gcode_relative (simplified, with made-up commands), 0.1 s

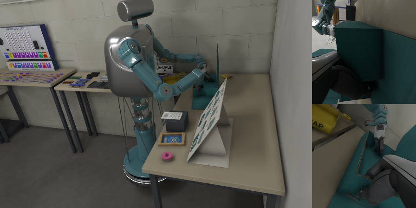R 431 35 33, -5 9 -99, 27 96 8, 0, tips 10 38 123, 20 46 123, 3 54 126. L 525 276 20, 66 -23 -72, 17 97 -15, 0, tips 14 -36 124, 21 -49 125, 4 -53 124. Base. Camera 462 -1526 811, -19 86 -47, 98 16 -12

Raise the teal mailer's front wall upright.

T1 M100 (thumb) -2.7 -5.8 1.6
T1 M100 (index) 0.0 3.1 1.0
T1 M100 (middle) 0.0 2.5 1.0
